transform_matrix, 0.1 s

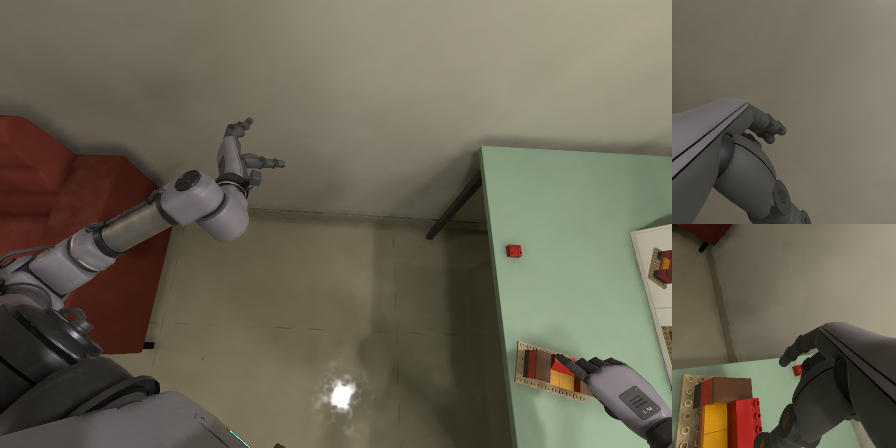R 434 -411 141, 33 -2 -94, 33 94 9, 51, tips 15 3 124, 25 93 125, 5 43 74, -11 40 66, -27 38 59. L 462 400 247, 83 -5 -56, -23 -94 -25, 96, tips 15 12 123, 26 -106 124, 5 -106 125, -16 -106 122, -40 -102 103. Base. Camera 206 31 832, 30 20 -93, 56 -83 0
right matrix: -0.884 0.332 0.329 0.434 0.344 0.939 -0.022 -0.411 -0.316 0.093 -0.944 0.141; gripper: 0.051; thumb: 0.015 0.003 0.124; index: 0.025 0.093 0.125; middle: 0.005 0.043 0.074; ring: -0.011 0.040 0.066; little: -0.027 0.038 0.059
left matrix: 0.513 -0.233 0.826 0.462 -0.338 -0.940 -0.055 0.400 0.789 -0.251 -0.561 0.247; gripper: 0.096; thumb: 0.015 0.012 0.123; index: 0.026 -0.106 0.124; middle: 0.005 -0.106 0.125; ring: -0.016 -0.106 0.122; little: -0.040 -0.102 0.103
base: 0.000 0.000 0.000

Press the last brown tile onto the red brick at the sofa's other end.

right matrix: -0.884 0.331 0.330 0.434 0.344 0.939 -0.019 -0.409 -0.316 0.097 -0.944 0.160; gripper: 0.053; thumb: 0.015 0.000 0.124; index: 0.025 0.093 0.126; ring: -0.011 0.040 0.065
left matrix: 0.514 -0.232 0.826 0.462 -0.338 -0.940 -0.053 0.401 0.789 -0.252 -0.561 0.247; index: 0.026 -0.105 0.124
